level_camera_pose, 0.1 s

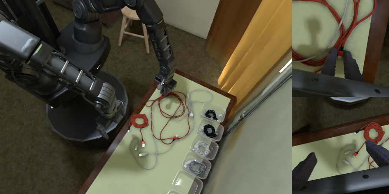R -141 824 319, 0 100 0, 52 0 86, 110. L 102 1021 594, 0 100 0, -75 0 66, 18. Camera 1045, 0 87 48, 100 0 0
R465706330500600500552500586110 L526755399500600500425500566018

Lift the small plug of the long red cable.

L525757398
